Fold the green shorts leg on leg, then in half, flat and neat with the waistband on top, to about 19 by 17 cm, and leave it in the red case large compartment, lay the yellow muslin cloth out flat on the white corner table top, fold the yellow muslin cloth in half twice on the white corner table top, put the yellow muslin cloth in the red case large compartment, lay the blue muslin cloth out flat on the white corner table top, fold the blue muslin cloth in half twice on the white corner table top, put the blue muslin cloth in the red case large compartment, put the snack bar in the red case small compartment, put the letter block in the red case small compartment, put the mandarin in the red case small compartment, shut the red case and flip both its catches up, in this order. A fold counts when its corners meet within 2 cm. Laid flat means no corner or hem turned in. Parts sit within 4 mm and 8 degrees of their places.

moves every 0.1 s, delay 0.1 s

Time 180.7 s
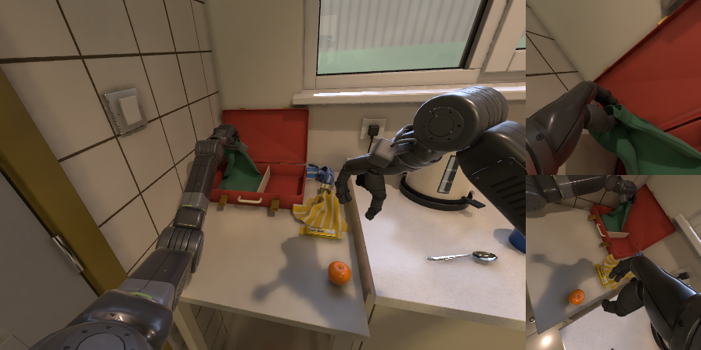C530 R540571336500600500455500589046t515517624i524577625m506578625r490540566l479539560e583562256 L463578457512567574489575434000t515459623i524443625m505444625r490457556l478458551e443594334 E542525

L510501504504504501500
L511503504504504501500
L510504503503503501500
L508505502503503501500
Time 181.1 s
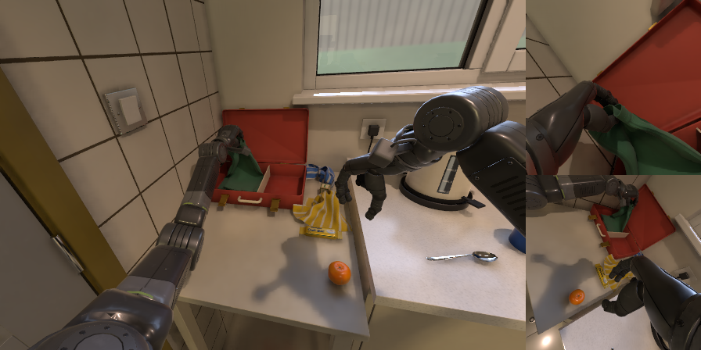C530 R540571336500600500455500589046t515517624i524577625m506578625r490540566l479539560e583562256 L467579459514564576485577438000t516459623i524443625m505444625r490457556l478458551e444593335 E542525

L506505500503503501500
L503506499502502501500
L503506498
L502507498500501501500
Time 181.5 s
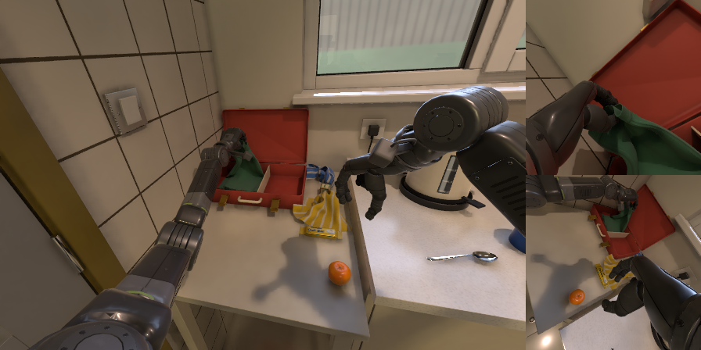C530 R540571336500600500455500589046t515517624i524577625m506578625r490540566l479539560e583562256 L469582460516562577482579441000t516459623i524443625m505444625r490457556l478458551e443593335 E542525

L502509498499501501500
L501510498499500502500
L501509497499500501500
L501509497499500501500
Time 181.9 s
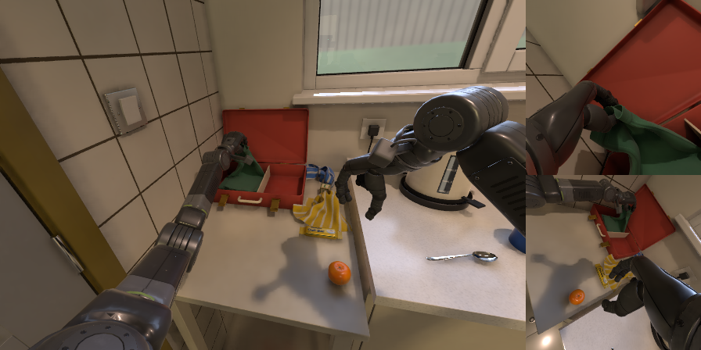C530 R540571336500600500455500589046t515517624i524577625m506578625r490540566l479539560e583562256 L470587460515563576480577440000t516459623i524443625m505444625r490457556l478458551e442594334 E542525

L501507498
L501505498
hold
hold
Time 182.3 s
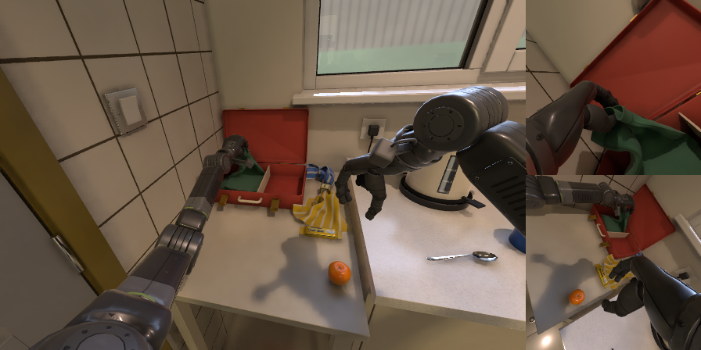C530 R540571336500600500455500589046t515517624i524577625m506578625r490540566l479539560e583562256 L470590460515564576480577439000t516459623i524443625m505444625r490457556l478458551e442594334 E542525

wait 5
E504500
E513499
E520498
E518498
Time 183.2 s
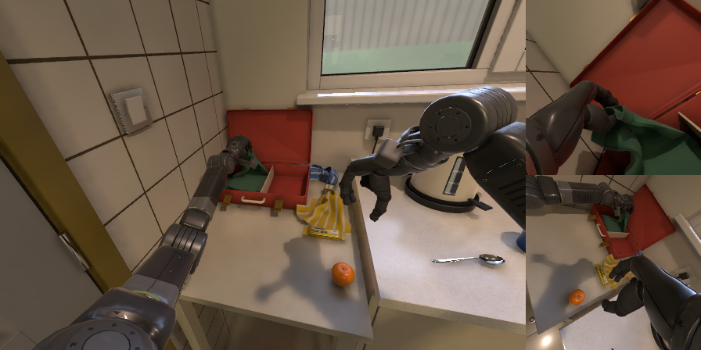C530 R542571336500600500456500590046t515517624i524577625m506578625r490540566l479539560e583562255 L474590460516564575479577440000t516459623i524443625m505444625r490457556l478458551e444594335 E545525

hold
hold
hold
hold
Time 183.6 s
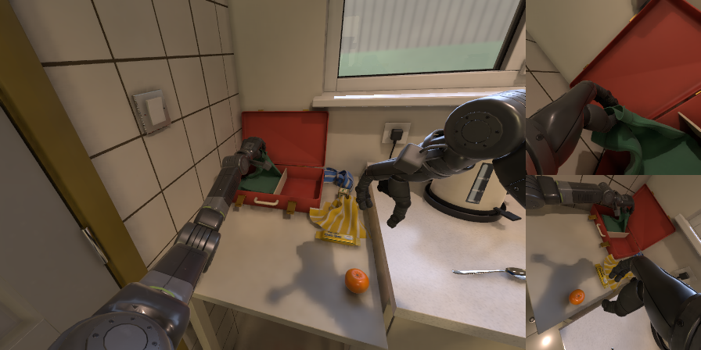C528 R552570332500600500463500593046t515517624i524577625m506578625r490540566l479539560e587562248 L493589462522564574474577441000t516459623i524443625m505444625r490457556l478458551e454594339 E547525

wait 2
R502499497500501500500 L499491498
R504499495500502500500e505496496 L499483497499501500500
R507499493500504500500e509494493 L498473496
R510498492501505500500e511494491 L498467495
R512499491501505500500e512493490 L498462493499500500500
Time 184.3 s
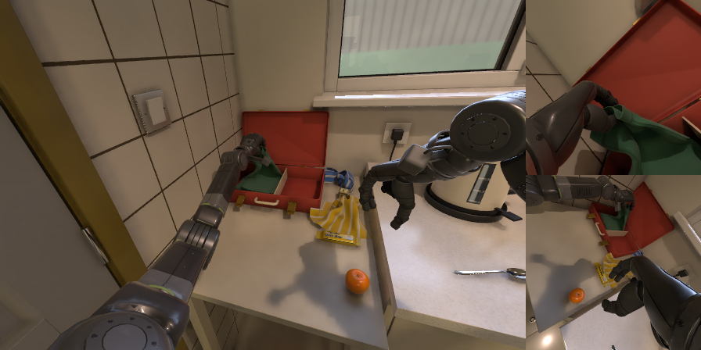C529 R554571331500600500467500594046t515517624i524577625m506578625r490540566l479539560e591560245 L493583461522564573474576441000t516459623i524443625m505444625r490457556l478458551e454591340 E547525

R512499491500505500500e512491489 L498461492
R514499491500506500500e511493490 L498461491498500500500
R514499491500506500500 L499461490
R514499490500506500500 L499461489499501500500
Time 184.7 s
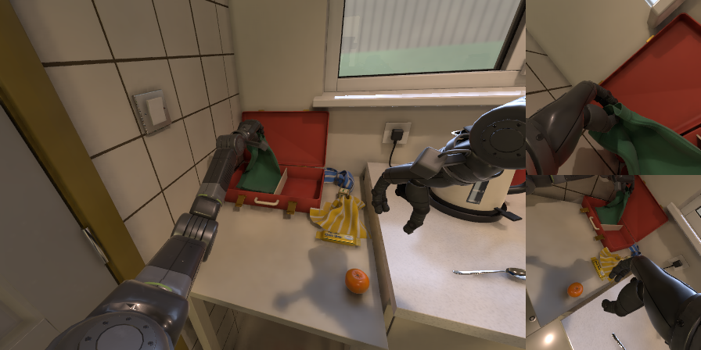C528 R559570328500600500475500597046t515517624i524577625m506578625r490540566l479539560e596558241 L492568459522566572474575439000t516459623i524443625m505444625r490457556l478458551e454586342 E547525

R515499489500506500500 L499462489499502500500
R516499490500506500500 L501460487498503500500
R517499490500506500500 L503459484497504501500
R518499489500506500500 L505458481497504501500
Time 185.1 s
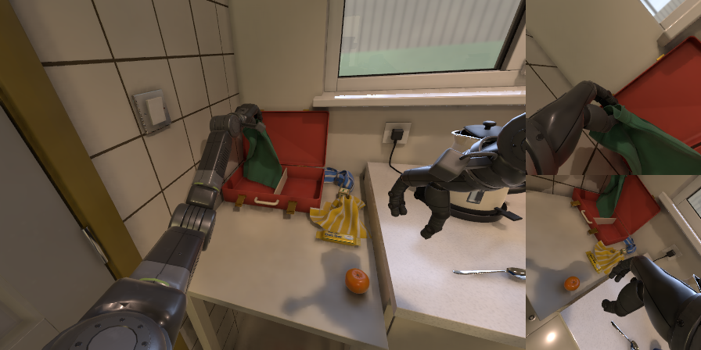C528 R565570324500600500483500599046t515517624i524577625m506578625r490540566l479539560e599558236 L492553455524568569472573438000t516459623i524443625m505444625r490457556l478458551e454579345 E547525

R519499488500506500500 L507459479497504501500
R519499489500506500500 L510463478497504500500
R517499490500506500500 L511467477497504500500
R514499491500506500500 L513477477496504500500
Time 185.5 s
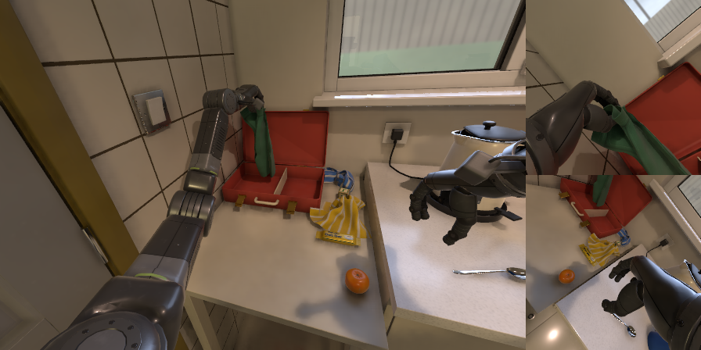C528 R573571320500600500491500600046t515517624i524577625m506578625r490540566l479539560e603559232 L495538447527571565468570437000t516459623i524443625m505444625r490457556l478458551e455572346 E547525

R513499491500506500500 L513483476497505501500
R512499492500505500500 L513490476497505501500
R511499492500504500500 L513493477498505501500
R510499492500503500500 L515495477498506501500
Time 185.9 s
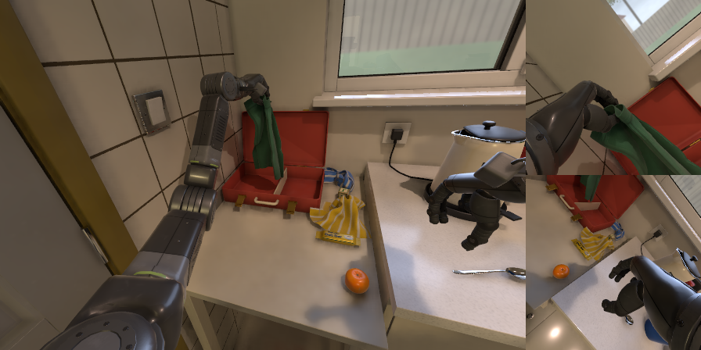C528 R578571318500600500499500600046t515517624i524577625m506578625r490540566l479539560e605560229 L501533438530574560463567436000t516459623i524443625m505444625r490457556l478458551e456571347 E547525

R510498492500503500500 L517495476498506501500
R509498493500503500500 L519495475498506501500
R509499493500503500500 L520495475498506501500
R509499493500503500500 L522496475498506501500
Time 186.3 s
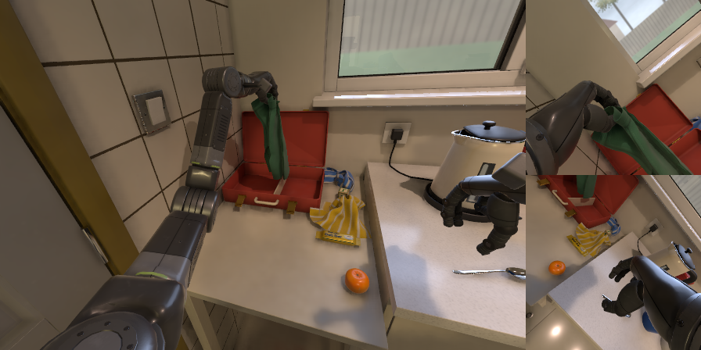C528 R583570315500600500504500600046t515517624i524577625m506578625r490540566l479539560e607560226 L509531427534576555456564438000t516459623i524443625m505444625r490457556l478458551e458572346 E547525

R509499493500503500500 L523495474498505501500
R509499493500503500500 L524496474498505501500
R508499493500504500500 L525496474497506501500
R507499493500504500500 L527496473497506502500
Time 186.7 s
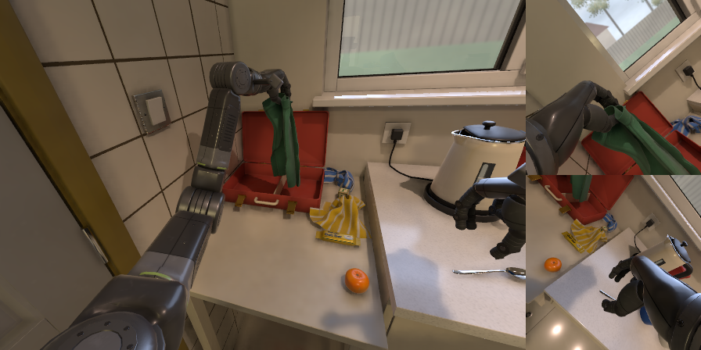C529 R586570316500600500507500600046t515517624i524577625m506578625r490540566l479539560e609560227 L517530421536578551452562439000t516459623i524443625m505444625r490457556l478458551e462572348 E547525

R507499494500503499500 L528496472498506501500
R507499494500503499500 L529496471498505501500
R506499494500503500500 L531497471498505501500
R505498494501503500500 L532497471498506501500
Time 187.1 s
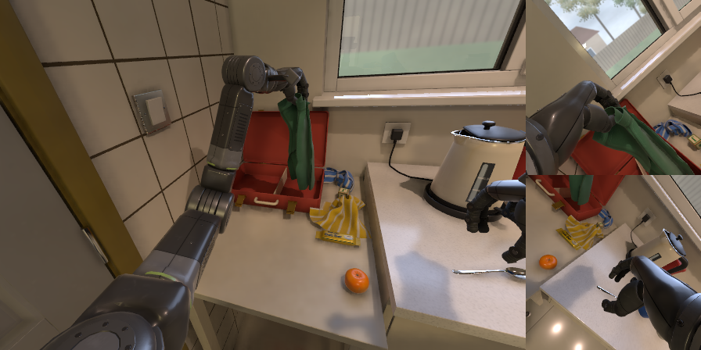C529 R589570314500600500512500599046t515517624i524577625m506578625r490540566l479539560e610560225 L528530410538581545446559440000t516459623i524443625m505444625r490457556l478458551e468572348 E547525

R505499495501503500500e503497494 L534497471498506501500
R504499495500504500500e502497496 L535497470498506501500
R503499495 L535497470498505502500
R502499496500503500500 L534498472498505501500
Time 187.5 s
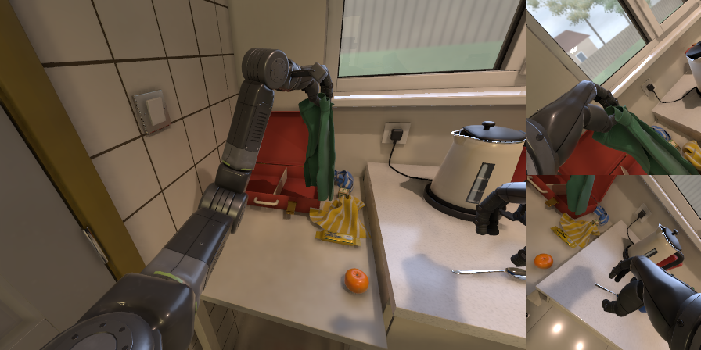C529 R591571312500600500517500599046t515517624i524577625m506578625r490540566l479539560e611560223 L542530398540582540440557443000t516459623i524443625m505445625r490457556l478458551e476571347 E547525

R501498497500503500500 L533498473498505501500
R500498497500503500500 L527499478498504501500
L520498483499503501500
R500499498 L511497490
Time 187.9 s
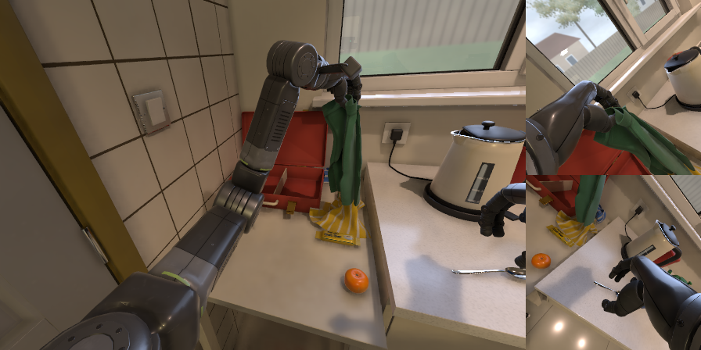C529 R591570312500600500520500598046t515517624i524577625m506578625r490540566l479539560e611559223 L554530389541584535436554445000t516459623i524443625m505445625r490457556l478458551e483569346 E547525

hold
hold
L499499498
hold
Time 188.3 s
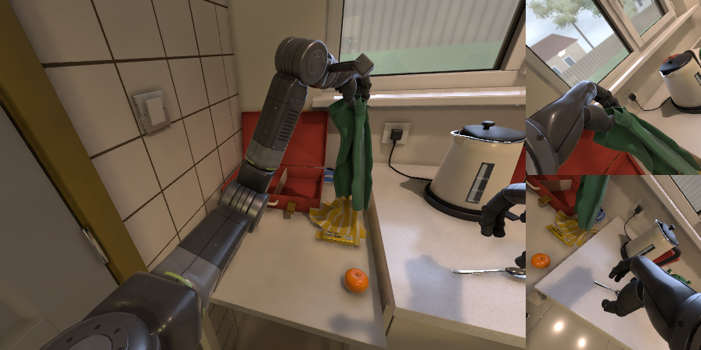C529 R591570312500600500520500598046t515517624i524577625m506578625r490540566l479539560e611559223 L556529387541584535435554446000t516459623i524443625m505445625r490457556l478458551e484569346 E547525

hold
hold
hold
R501500497
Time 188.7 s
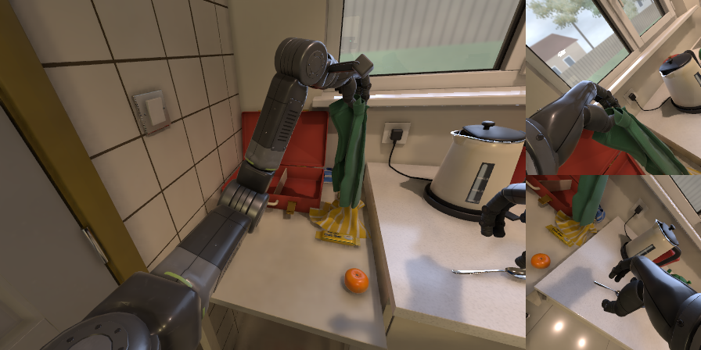C529 R591570312500600500520500598046t515517624i524577625m506578625r490540566l479539560e611559223 L556529387541584535435554446000t516459623i524443625m505445625r490457556l478458551e484569346 E547525

hold
hold
hold
hold
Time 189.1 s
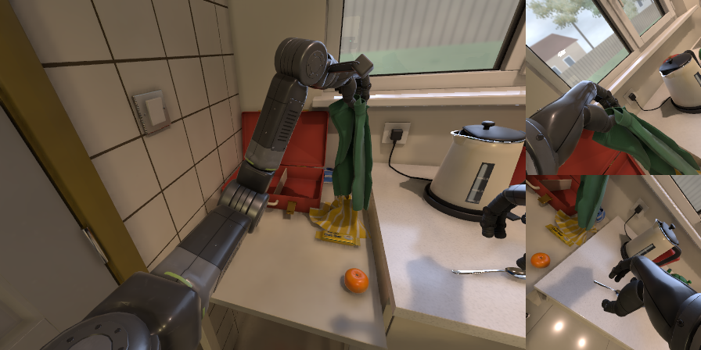C529 R591571311500600500520500598046t515517624i524577625m506578625r490540566l479539560e611560223 L556529387541584535435554446000t516459623i524443625m505445625r490457556l478458551e484569346 E547525

hold
hold
hold
B498498503
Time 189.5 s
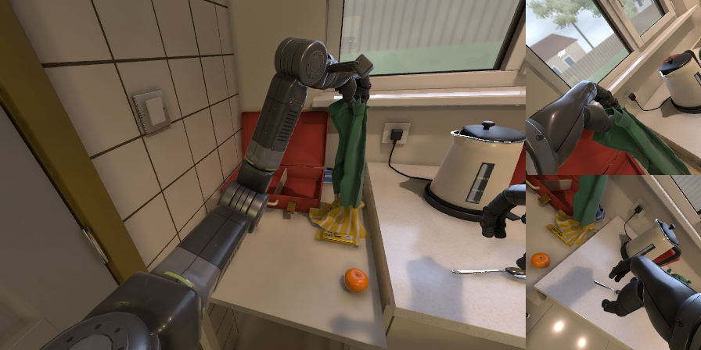C529 R591571311500600500520500598046t515517624i524577625m506578625r490540566l479539560e611560223 L556530387541584535435554446000t516459623i524443625m505445625r490457556l478458551e484569346 E547525

B494492512
B487484526
B481475539
B475467550
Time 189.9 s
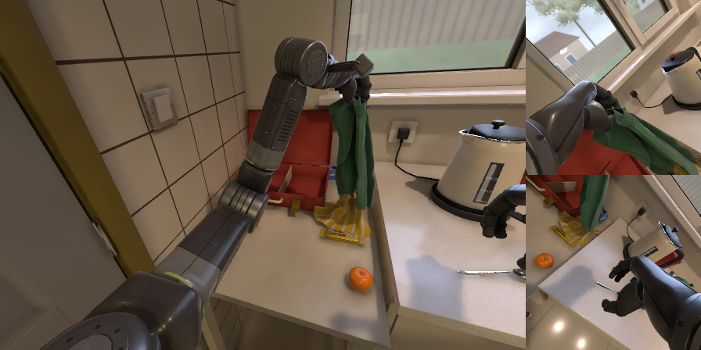C530 R589571310500600500518500598046t515517624i524577625m506578625r490540566l479539560e611560221 L552530385540584536437554444000t516459623i524443625m505445625r490457556l478458551e479569339 E547525

B470459561
R501499498 B467455568
B465452573
B465450575
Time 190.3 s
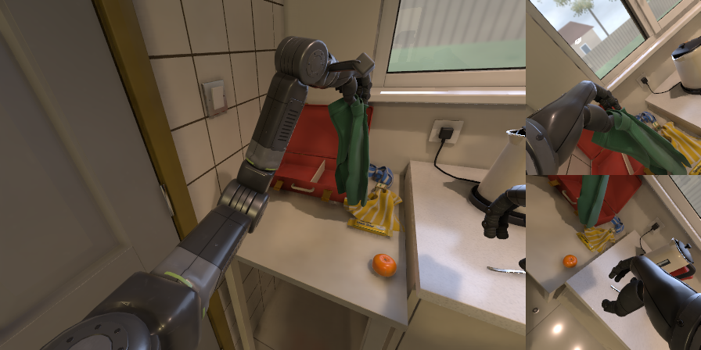C529 R586570309500600500513500599046t515517624i524577625m506578625r490540566l479539560e612559222 L545529383539584538440554442000t516459623i524443625m505445625r490457556l478458551e473569332 E547525

B465450574
B466453571
B469457566
B472462559
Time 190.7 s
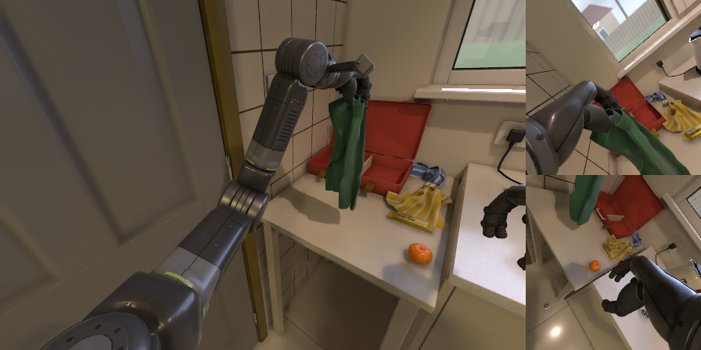C529 R586572309500600500515500599046t515517624i524577625m506578625r490540566l479539560e611561222 L546531383539584537439554442000t516459623i524443625m505445625r490457556l478458551e474571334 E547525

Lm500508496 B477469548
B482477535
B489485522
B495494509
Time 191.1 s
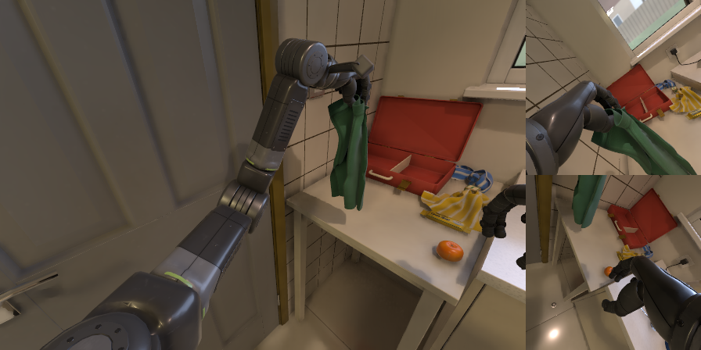C530 R590573311500600500517500598046t515517624i524577625m506578625r490540566l479539560e612562223 L553531385540584536437554444000t516459623i524443625m505445625r490457556l478458551e481572341 E547525

hold
hold
hold
hold
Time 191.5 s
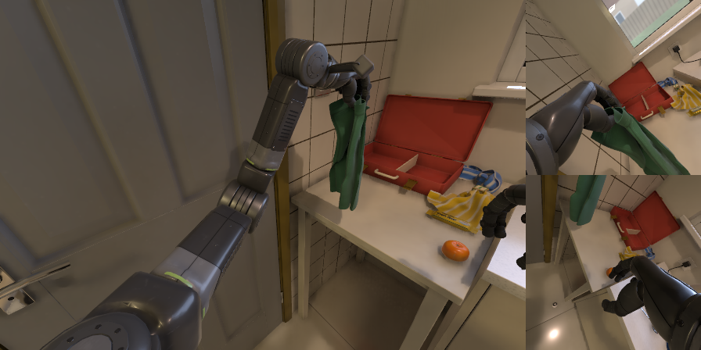C529 R590572312500600500521500598046t515517624i524577625m506578625r490540566l479539560e609560222 L555531388541584535435554446000t516459623i524443625m505445625r490457556l478458551e483570346 E547525

hold
hold
hold
hold
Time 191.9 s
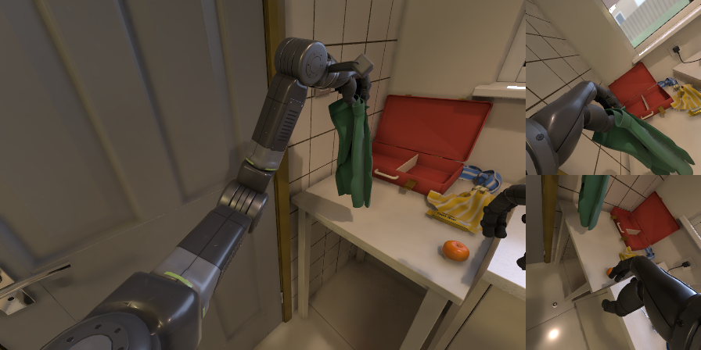C529 R590571311500600500521500598046t515517624i524577625m506578625r490540566l479539560e609560222 L555530387541584535435554446000t516459623i524443625m505445625r490457556l478458551e483570346 E547525

hold
hold
hold
hold
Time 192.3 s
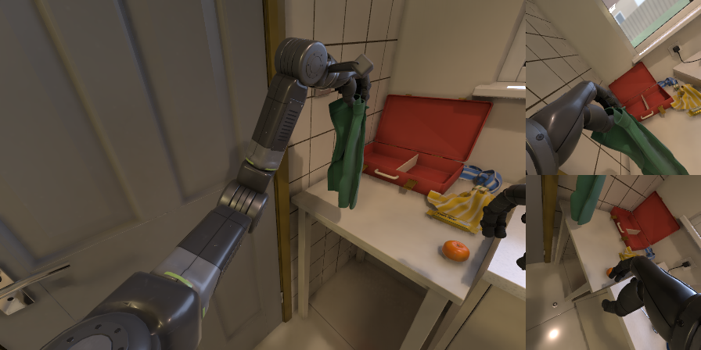C529 R590571311500600500521500598046t515517624i524577625m506578625r490540566l479539560e609560222 L555530387541584535435554446000t516459623i524443625m505445625r490457556l478458551e483570345 E547525

hold
hold
hold
hold
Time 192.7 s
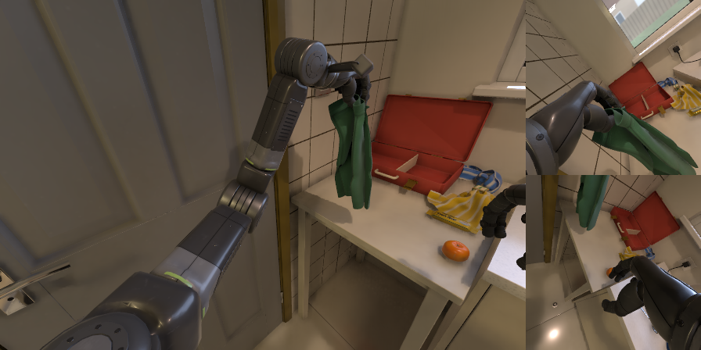C529 R590571311500600500521500598046t515517624i524577625m506578625r490540566l479539560e609560222 L555530387541584535435554446000t516459623i524443625m505445625r490457556l478458551e483570346 E547525

E493501
E470504
E439509
E412512
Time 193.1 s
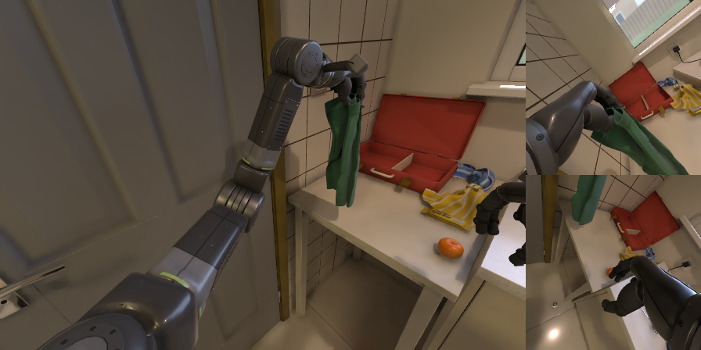C529 R589571312500600500519500598046t515517624i524577625m506578625r490540566l479539560e609560224 L553530388541584535436554445000t516459623i524443625m505445625r490457556l478458551e481570345 E543525

E402514
E414512
E443508
hold
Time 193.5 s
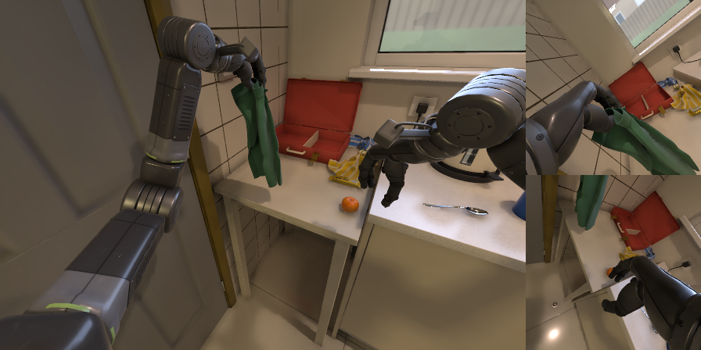C533 R555573336500600500484500599046t515517624i524577625m506578625r490540566l479539560e605562260 L494532394526584547459554426000t516459623i524443625m505445625r490457556l478458551e442572329 E520529

hold
hold
hold
hold
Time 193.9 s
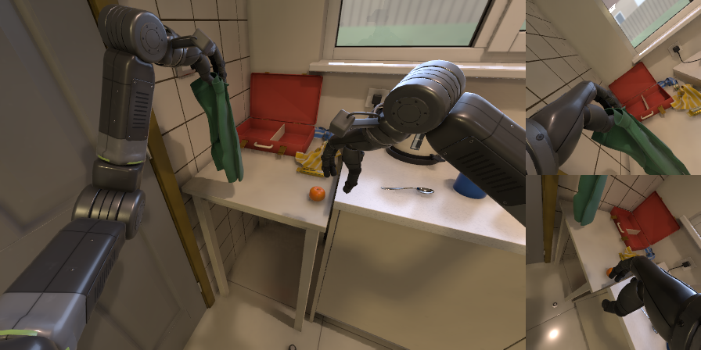C535 R540568345500600500470500595046t515517624i524577625m506578625r490540566l479539560e601557277 L473527394519584550470554421000t516459623i524443625m505445625r490457556l478458551e430567323 E517529

hold
hold
hold
hold
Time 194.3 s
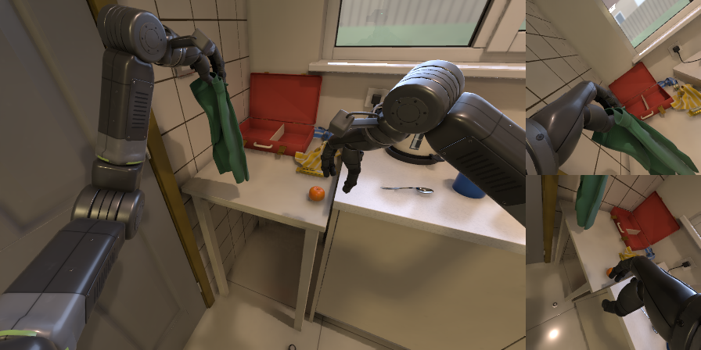C535 R540568345500600500470500595046t515517624i524577625m506578625r490540566l479539560e601557277 L472527394519584551470554421000t516459623i524443625m505445625r490457556l478458551e430567323 E517529

hold
hold
hold
hold
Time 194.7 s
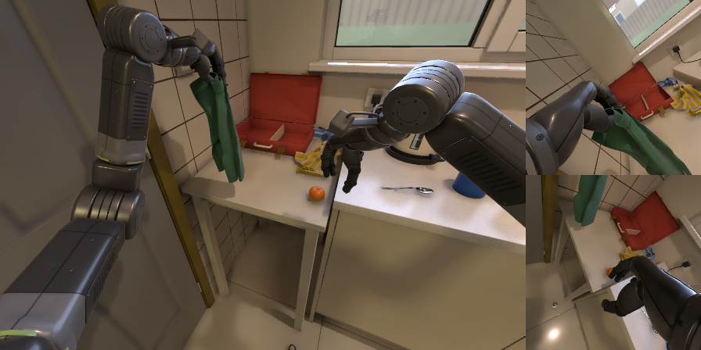C535 R540568345500600500470500595046t515517624i524577625m506578625r490540566l479539560e601557277 L472527394519584551470554421000t516459623i524443625m505445625r490457556l478458551e430567323 E517529

hold
hold
hold
hold
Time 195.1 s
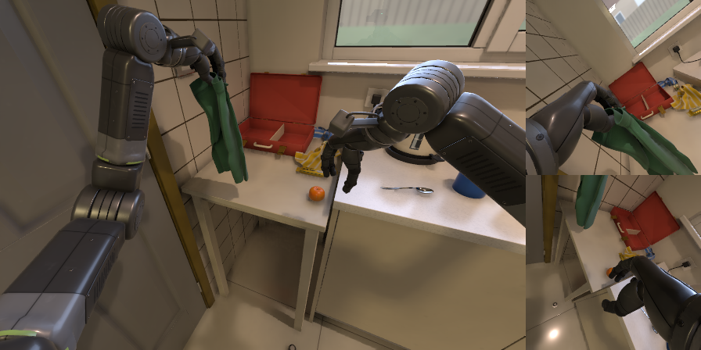C535 R540568345500600500470500595046t515517624i524577625m506578625r490540566l479539560e601557277 L472527394519584551470554421000t516459623i524443625m505445625r490457556l478458551e430567323 E517529

hold
hold
hold
hold
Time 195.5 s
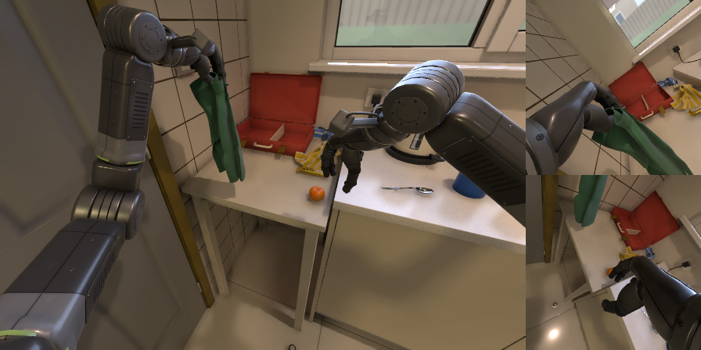C535 R540568345500600500470500595046t515517624i524577625m506578625r490540566l479539560e601557277 L472527394519584551470554421000t516459623i524443625m505445625r490457556l478458551e430567323 E517529

hold
hold
hold
hold
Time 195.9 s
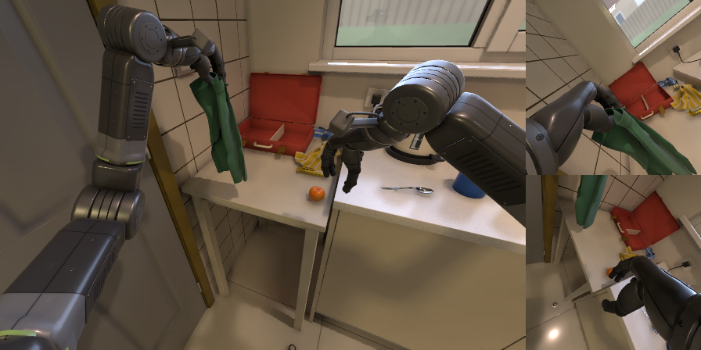C535 R540568345500600500470500595046t515517624i524577625m506578625r490540566l479539560e601557277 L472527394519584551470554421000t516459623i524443625m505445625r490457556l478458551e430567323 E517529

hold
hold
hold
hold
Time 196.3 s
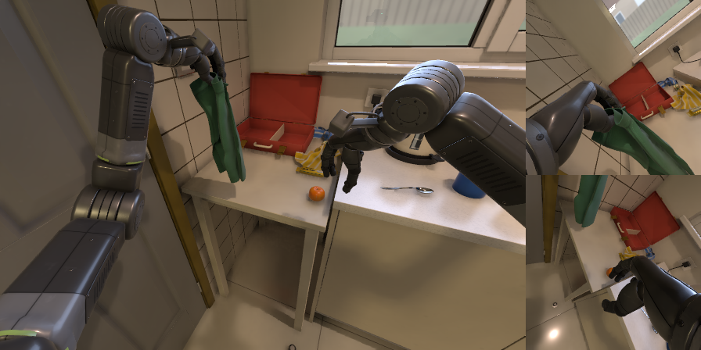C535 R540568345500600500470500595046t515517624i524577625m506578625r490540566l479539560e601557277 L472527394519584551470554421000t516459623i524443625m505445625r490457556l478458551e430567323 E517529

hold
hold
hold
hold
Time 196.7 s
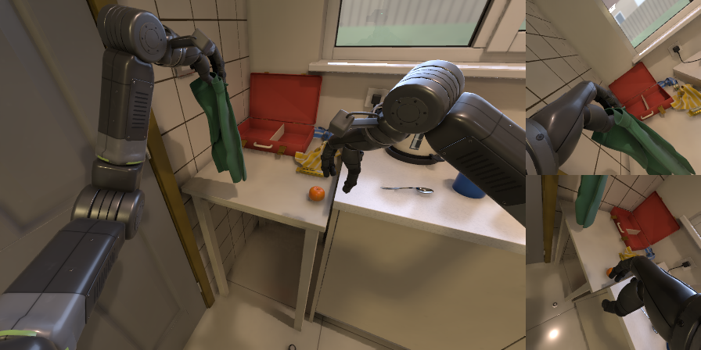C535 R540568345500600500470500595046t515517624i524577625m506578625r490540566l479539560e601557277 L472527394519584551470554421000t516459623i524443625m505445625r490457556l478458551e430567323 E517529

hold
hold
hold
hold
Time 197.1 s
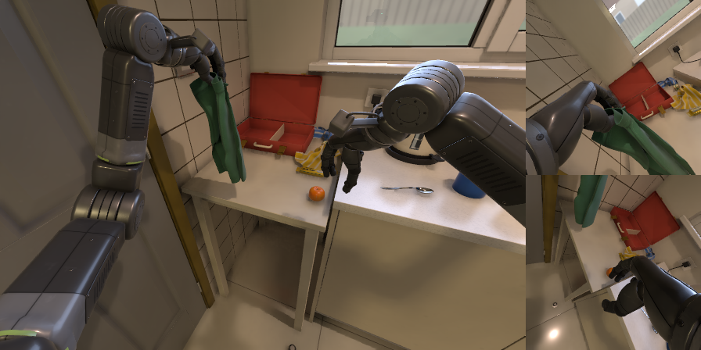C535 R540568345500600500470500595046t515517624i524577625m506578625r490540566l479539560e601557277 L472527394519584551470554421000t516459623i524443625m505445625r490457556l478458551e430567323 E517529

hold
hold
hold
hold
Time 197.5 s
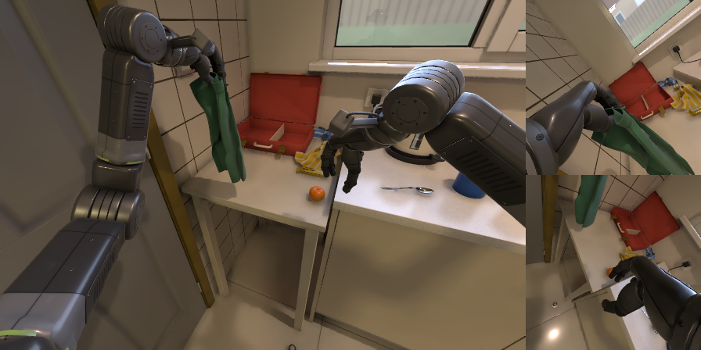C535 R540568345500600500470500595046t515517624i524577625m506578625r490540566l479539560e601557277 L472527394519584551470554421000t516459623i524443625m505445625r490457556l478458551e430567323 E517529

hold
hold
hold
hold
